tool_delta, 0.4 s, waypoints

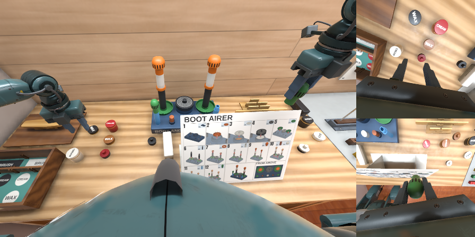R 343 261 323, 0 100 0, 95 0 30, 35. L -386 442 330, -1 100 0, 97 1 25, 42. Base. Head -3 49. Camera 614, 0 76 65, 100 0 0

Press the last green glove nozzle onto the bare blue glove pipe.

R620419534500500537495 L500500500 B500500500 E500500
